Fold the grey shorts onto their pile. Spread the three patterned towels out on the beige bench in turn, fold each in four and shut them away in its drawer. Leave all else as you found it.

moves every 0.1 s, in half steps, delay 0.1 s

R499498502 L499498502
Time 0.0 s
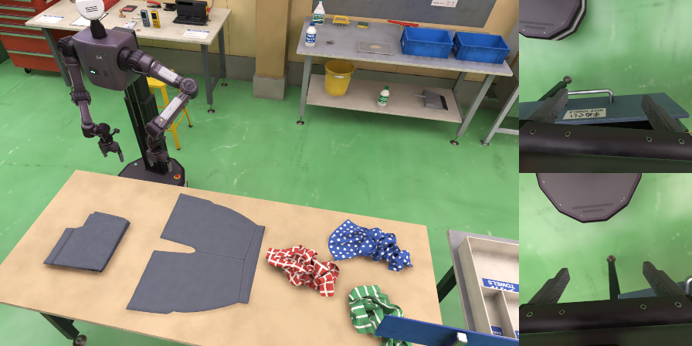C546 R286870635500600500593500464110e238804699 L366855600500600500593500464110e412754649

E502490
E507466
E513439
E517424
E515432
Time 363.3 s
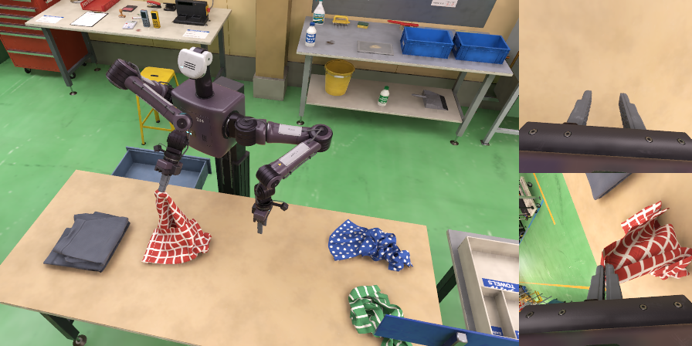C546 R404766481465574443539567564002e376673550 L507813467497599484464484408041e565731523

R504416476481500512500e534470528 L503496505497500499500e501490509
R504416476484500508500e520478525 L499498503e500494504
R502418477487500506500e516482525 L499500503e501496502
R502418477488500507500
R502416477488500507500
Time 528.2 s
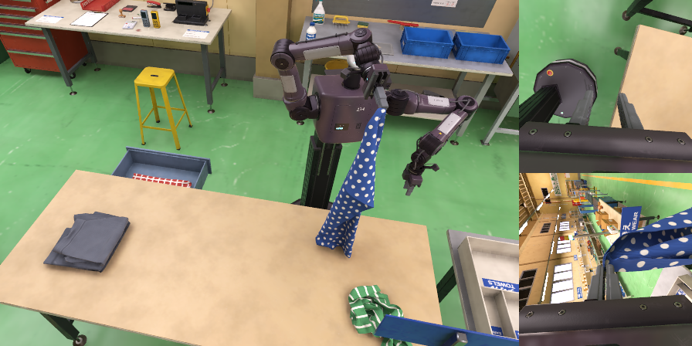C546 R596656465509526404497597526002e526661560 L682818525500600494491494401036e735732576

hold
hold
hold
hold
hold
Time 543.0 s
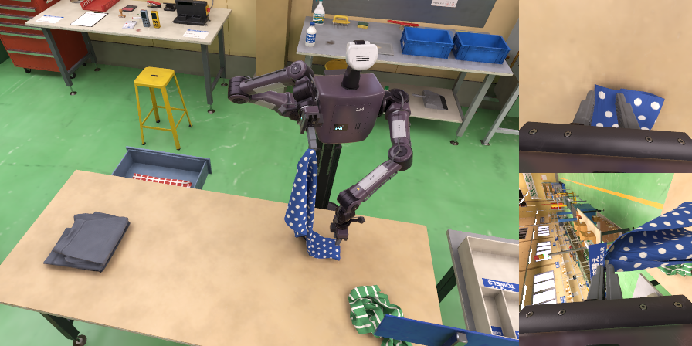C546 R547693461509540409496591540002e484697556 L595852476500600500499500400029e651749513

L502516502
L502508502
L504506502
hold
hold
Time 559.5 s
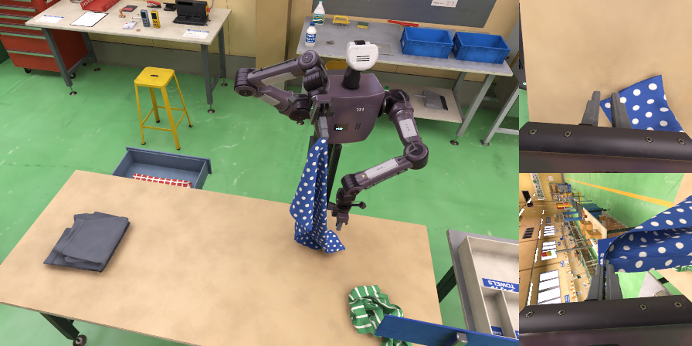C546 R555681461508537407497593536002e491687555 L599847492499599488488488401020e665746512

R526468502496504500500 L536476505478524496503
R528468501494504499500 L541474508478526498500
R530470501494504499500 L547476510478526498504
R528472503496504502500e530470499 L551476513478526496500
R526472502496504502500 L551478515480526496503
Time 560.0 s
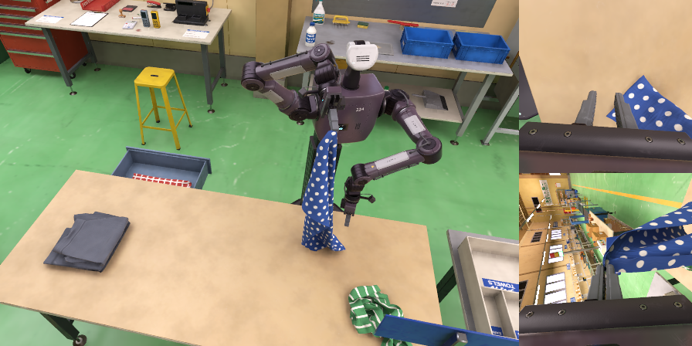C546 R562673460504533406499594533002e498680553 L610840494496595469464469412027e676738512

R524474502496504500500 L551478515480524496500
R524476500496506500500 L551480515478524498504e557470517
R524476500494506499500 L547482512478526498500e558472523
R524476502494504499500 L543484512478526496503e563488532
R522476502496504500500 L537486511478526496500e569498538
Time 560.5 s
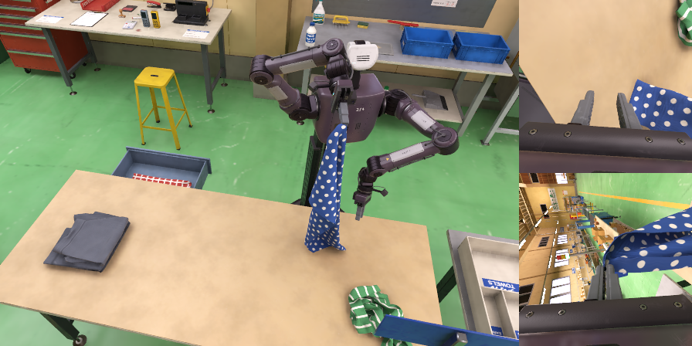C546 R569665460499529404500596529002e507671553 L625834498488586450441453434037e695730519

R522478502496504500500 L531488511480526498504e569494540
R522480500496504502500 L519490508480526498500e553494537
R520478500496504502500 L510492503478526496500e534496523
R518480500496504500500 L504494500477522490500e509500507
R516480501496506500500e516492495 L500494498475518486503e494510495
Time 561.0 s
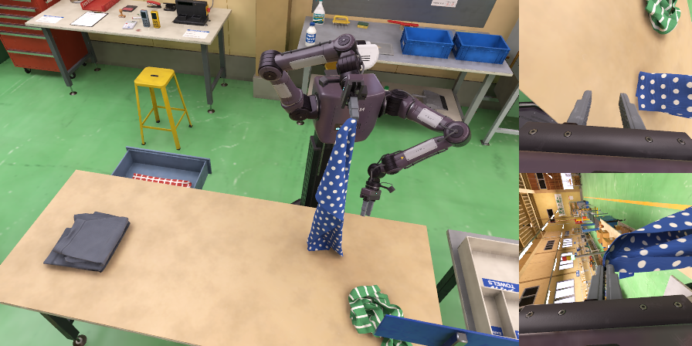C546 R575660459495526403501597526002e515667553 L630832499479576438426446459041e707729527

R512482501e530486499 L496496500475516484500e506536505
R514482501498504500500 L496494498477516484500e522560520
R518482504498504500500 L500496500477516484500e522576526
R518482504498504500500 L502494498475514484504e506580521
R516482501498504500500 L500494498474516482500e493576513
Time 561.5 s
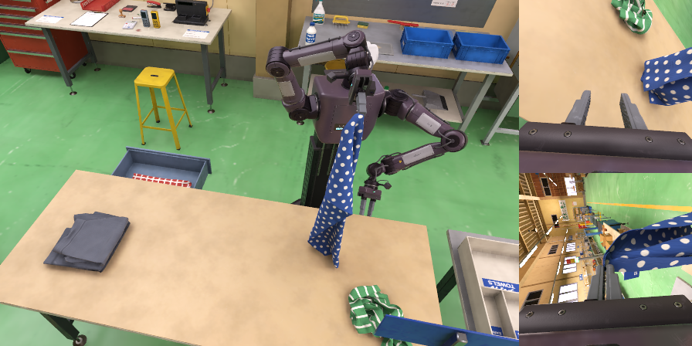C546 R580655459491524403502597524002e523664553 L630831498481564426414453481048e710745531

R514482499498506500500 L496494498474516482500e483566507
R512484499498506500500 L496494500474516482500e480558504
R512484501498504500500 L496492500474516482503e481552506
R514482501498504500500 L494492499474516482500e485548513
R514482501498504502500 L494492501473516484500e492544519
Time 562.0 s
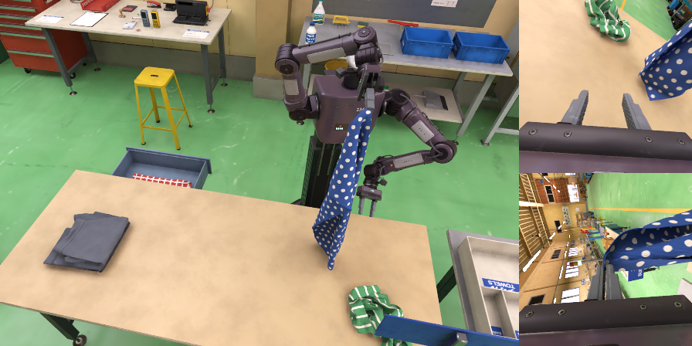C546 R584651458487523404503597523002e532661553 L629830498478549416406467505051e706761533

R514484501498504502500e532492505 L494494501474516482500e498538522
R512484501498504500500e532492507 L494494501474516482504e500534524
R512484503496504500500e530494503 L492494503476516482500e504528526
R510488501498506500500e530496501 L489496505476514482500e506526527
R510488501498506500500e532496501 L489496505476516482500e506522525
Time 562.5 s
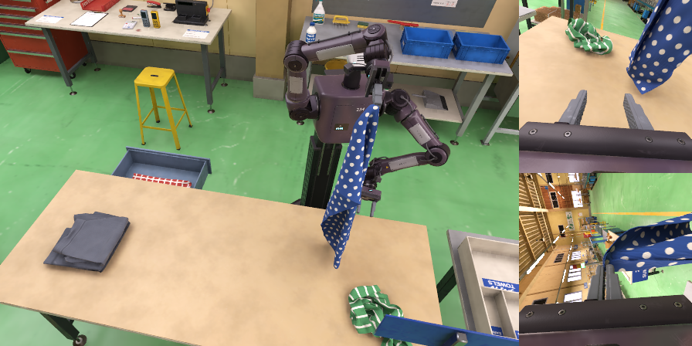C546 R588647457482521404504598521002e540659555 L628829498472533410404488525055e706770541

R510488501498504500500e528498501 L488494505476516482500e506518523
R506492501498502500500e520498500 L490496503483510488500e503512514
hold
R496498504
hold
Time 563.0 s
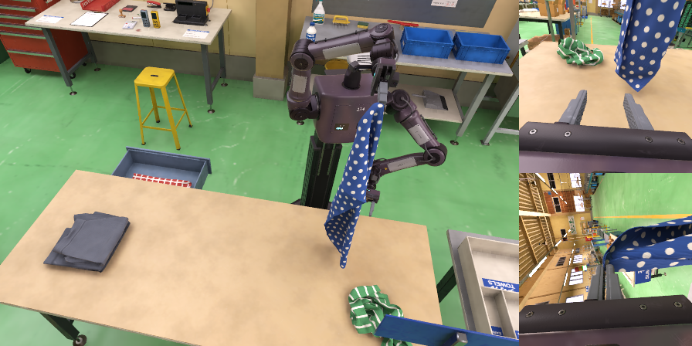C546 R590646457480521404504598520002e544659555 L626828498468524408406500533055e706773544

hold
hold
hold
R496500504 L498498502
hold
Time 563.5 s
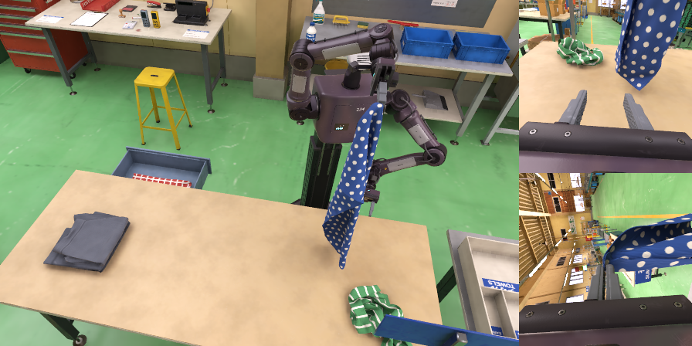C546 R590646457481520404504598520002e543659555 L626828498468524408406499533055e706773544

R496498504
hold
hold
hold
hold
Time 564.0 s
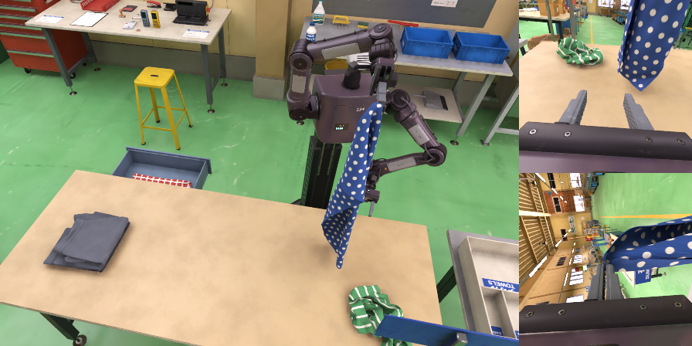C546 R589646457481520404504598520002e543659555 L626828498468524408406499533055e706773544

hold
hold
hold
hold
hold
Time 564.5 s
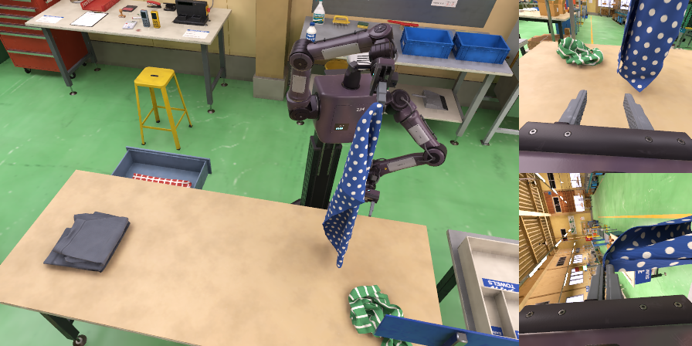C546 R589646457481520404504598520002e543659555 L626828498468524408406499533055e706773544

hold
hold
hold
hold
hold
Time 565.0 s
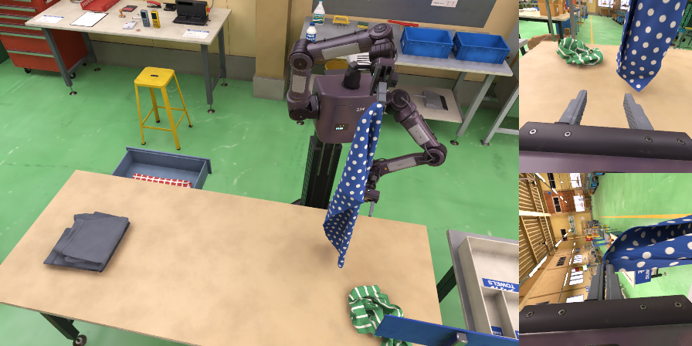C546 R589646457481520404504598520002e543659555 L626828498468524408406499533055e706773544

hold
hold
hold
hold
hold
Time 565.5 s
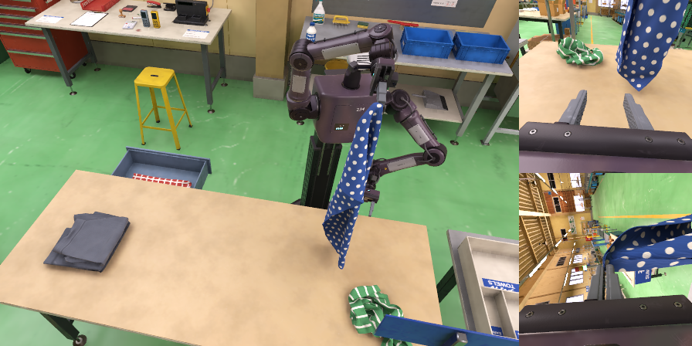C546 R589646457481520404504598520002e543659555 L626828498468524408406499533055e706773544

hold
hold
hold
L474504478498500500500e492512503
L452510453496500500496e481528508
L447512447496500502500e475534510
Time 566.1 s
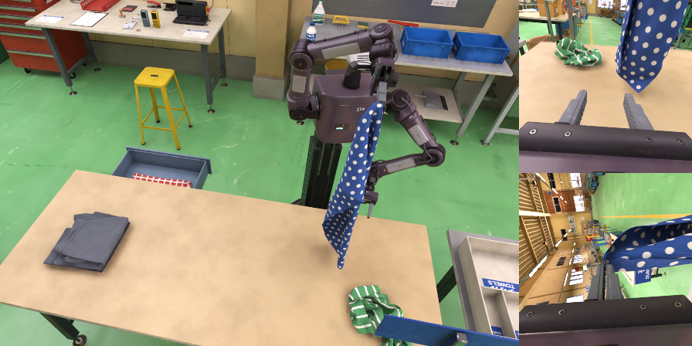C546 R590646457481520404504598520002e543659555 L621829493468523408406500533055e704777545

L449510447496500502493e473534512
L454508450496500502500e473532514
L460510452496498502500e469526505
L466508453496498502497
L470506453496500502496
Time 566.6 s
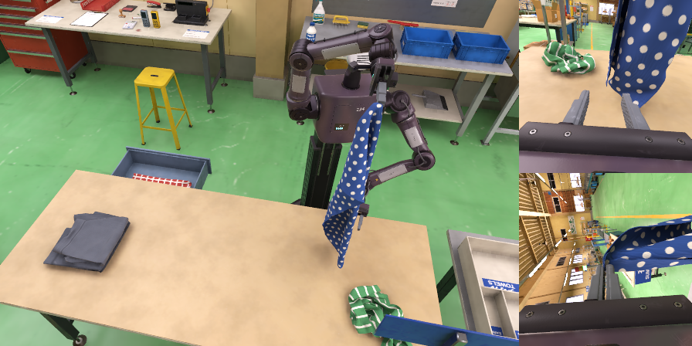C546 R589646457481520404504598520002e543659555 L610832480469519407405500532044e698784547

L476508454498500500500
L480508454
L482506456498498500500
L482504460
L483504462
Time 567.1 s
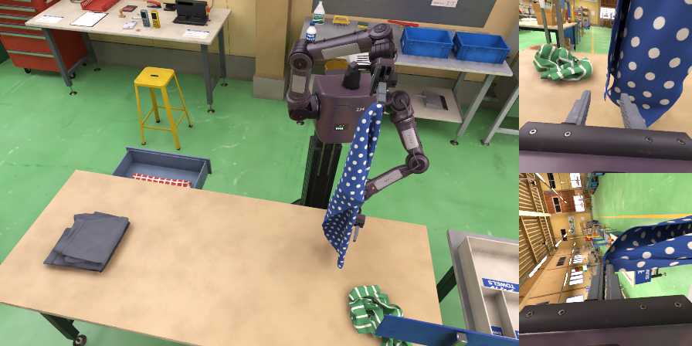C546 R589646457481521404504598520002e543659555 L604835467470517406405500531044e689786543

L485504463
L485504466
L487502471498498502500
L493502483
L498500498500500500500
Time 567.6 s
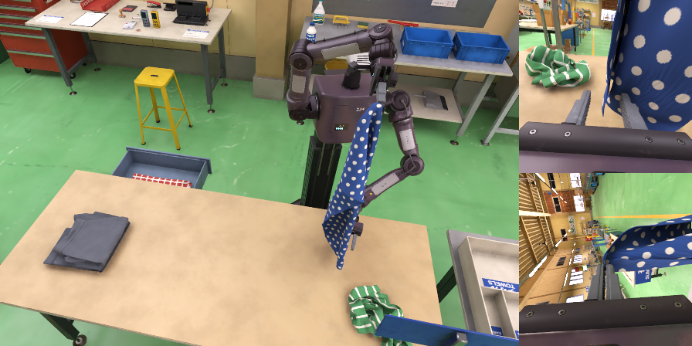C546 R589646457481521404504598520002e543659555 L600836457470515406405499530044e682787540

hold
hold
hold
hold
hold
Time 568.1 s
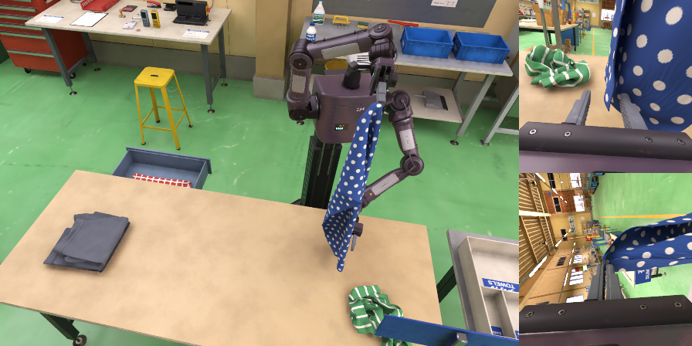C546 R589646457481520404504598520002e543659556 L600836457470516406405500530044e683787540

hold
hold
hold
hold
hold
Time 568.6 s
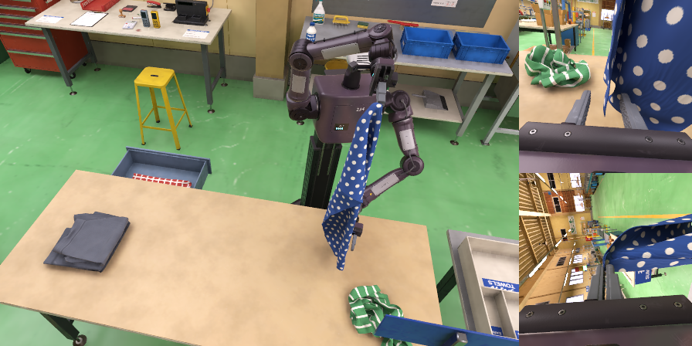C546 R589646457481520404504598520002e543659555 L600836457470516406405500530044e683787540

hold
hold
hold
hold
hold
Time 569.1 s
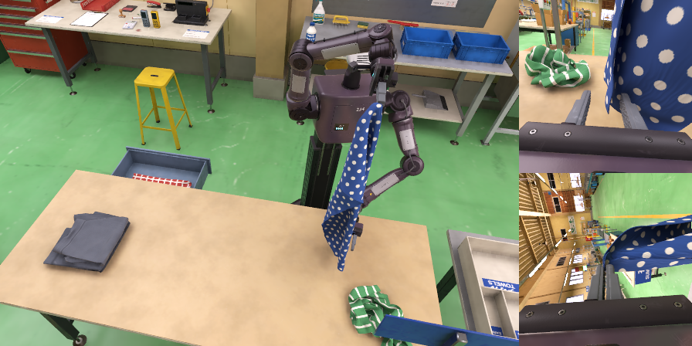C546 R589646457481520404504598520002e543659555 L600836457470516406405500530044e683787540

hold
hold
hold
hold
hold
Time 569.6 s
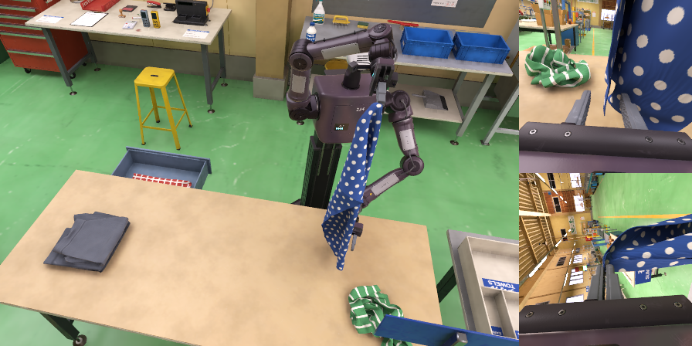C546 R589646457481520404504598520002e543659555 L600836457470516406405500530044e683787540

hold
hold
hold
hold
L500498502500500500460
L500498502500500500460
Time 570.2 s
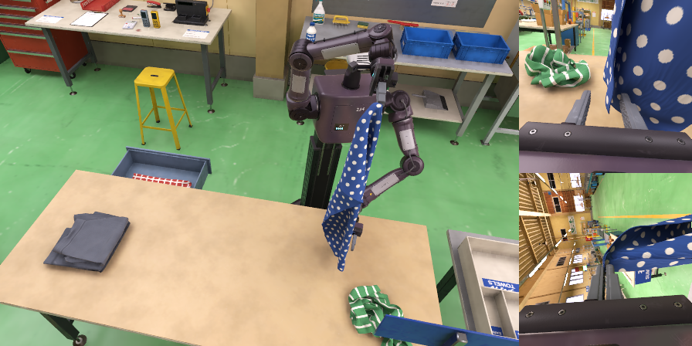C546 R589646457481520404504598520002e543659555 L600836457470516406405500530044e683787540

L500498502500500500460
hold
L500498502500500500472
hold
hold
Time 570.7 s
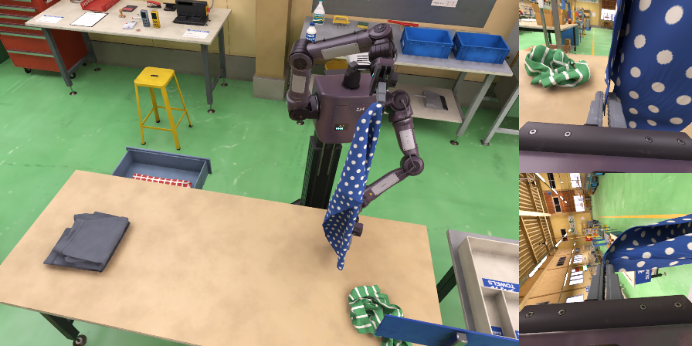C546 R589646457481520404504598520002e543659555 L600836457470516406405500530002e683786540

hold
hold
hold
hold
hold
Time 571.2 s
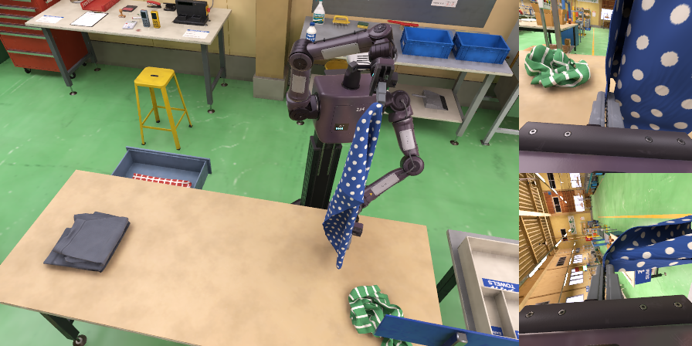C546 R589646457481520404504598520002e543659555 L600836457470516406405499530002e683786540

hold
hold
hold
hold
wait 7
R480500504502498500500 L529490509499500490500
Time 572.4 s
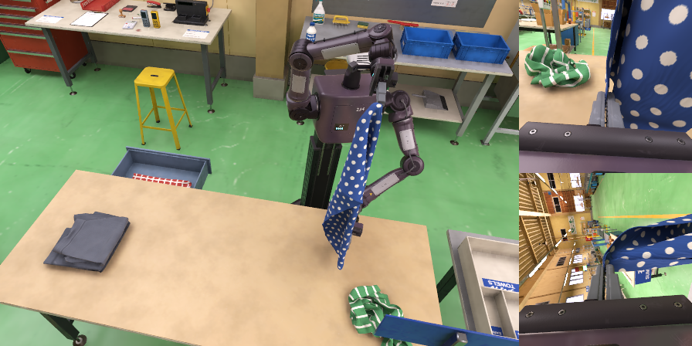C546 R589646457481520404504598520002e543659555 L600836457470516406405499530002e683786540

R458502502 L559482515500498480500e553472495
R449506503502496500500 L569478516500498478500
R449508503502494500500 L567476514498500478500
R449510503502496498500 L567474514498500476500
R450512501502496498500 L569472516498498476500
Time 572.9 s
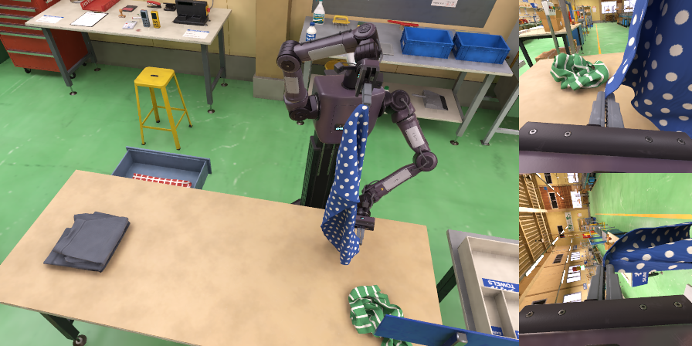C546 R578647457484523404504597522002e532660556 L616831460474521406406517530002e696780540

R450514501502496500500 L569472516500498478500
R449516503502496500500 L569472514500498478500
R449518503504496500500e451518506 L571470515500500478500e553452517
R447522503504496498500e451520508 L571468515502502478500
R445526505504496498500 L571466515504502478500
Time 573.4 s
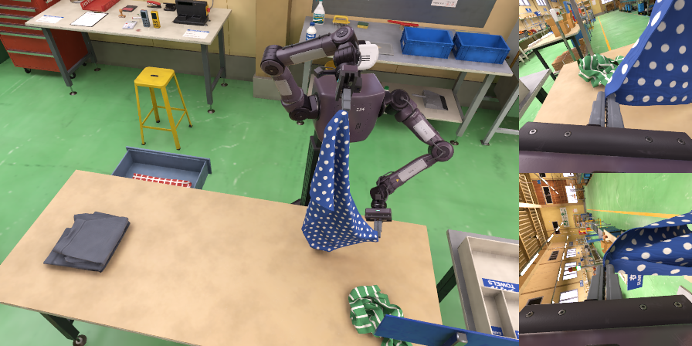C546 R563653457488526404503597525002e514666557 L638823464480527406413539529002e715765546

R443532505506496501500 L573464515504500476500
R444536503506496501500 L573460515502500476500
R445538503506496499500 L573460515502502478500
R447542505506496499500 L573458515502502478500
R451544506506496501500 L571456515504502478500
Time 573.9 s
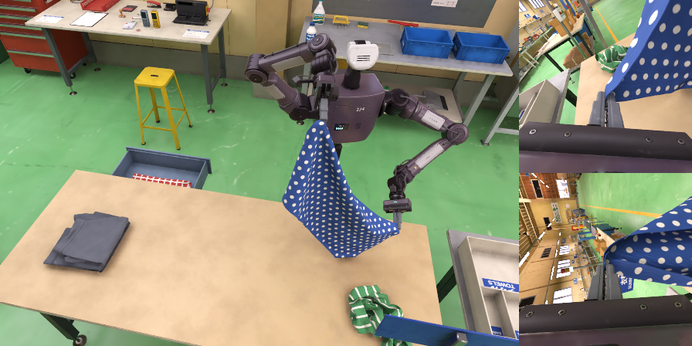C546 R547664457492531405503595531002e499677558 L658812468486534407423556532002e728750560

R453544504504496500500 L567454512504502478500
R457546504504496498500 L565454512504502478500
R463550505508496499500e465548491 L561454512506502478500
R465552505510496501500 L559450511506504478500
R467556505510496501500 L559446511508504479500
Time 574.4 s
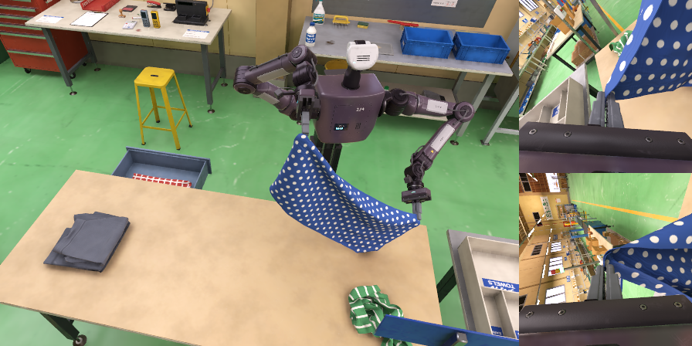C546 R536678458496537407501593537002e488690558 L676799471491540409437569537002e735737581

R469558505508496499500 L557444513508504479500
R469562505508496499500 L555444513508504481500
R469564505510496501500 L553442511508506481500
R474568504510496501500 L551442511508506479500
R478570504508496499500e478556496 L549442511508504479500
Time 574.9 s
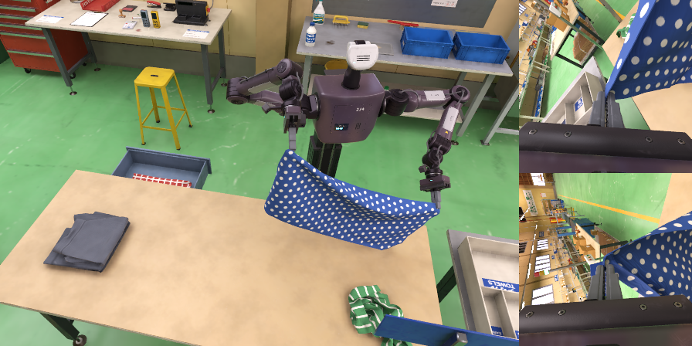C546 R529693458500544410500590544002e482700558 L690785474495547412452576543002e734732596

R482570504508496499500e480556496 L543440510508504479500
R484570505510496501500 L539440510510504479500
R486572505510496501500 L533440509510504481500e500508498
R489574505510496501500 L531442509509504485500
R491576505512496501500 L529440509509506485500
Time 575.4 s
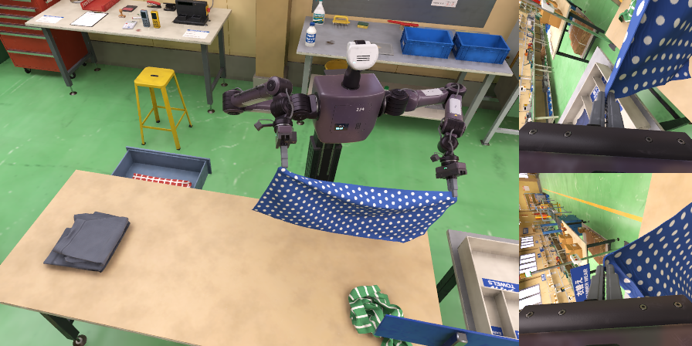C546 R524714459503552415498585552002e477714559 L701768476501555416469580551002e733731602

R491580505512496501500 L527440509511506485500
R491582505512496501500 L524440506511506485500
R493582505510496501500 L522440506509504485500
R493584505510496501500 L518438506510504483500
R497580506510496499500 L513442507509506485500
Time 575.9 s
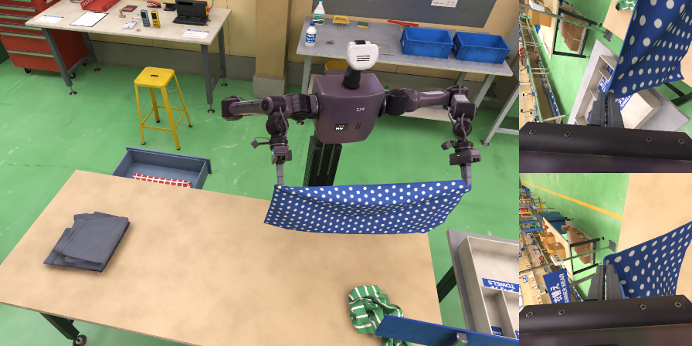C546 R522737459506561421495579561002e474725562 L708752477505562422483578560002e734731597

R498548504 L508464505507504491500
R500514504502500500500
hold
R502496504
hold
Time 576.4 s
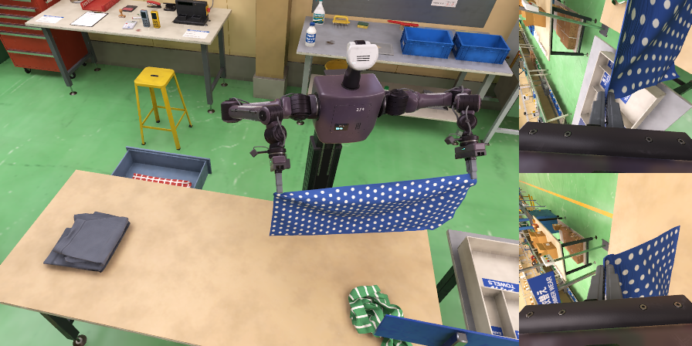C546 R522746460507564424494577564002e474729564 L709746478507565424489576564002e735729590

hold
hold
hold
hold
hold
